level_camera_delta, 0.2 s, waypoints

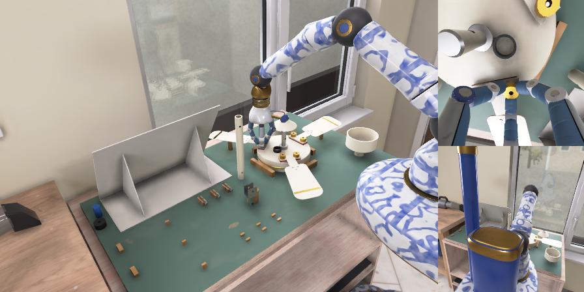R 109 632 1048, 0 100 0, -91 0 -42, 15, tips 0 -16 146, 13 8 145, -13 8 146. Base. Camera 733, -4 52 85, 100 8 0

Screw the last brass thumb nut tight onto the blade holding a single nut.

R500499499500555500486t500514493i482490489m518491489 B500500500
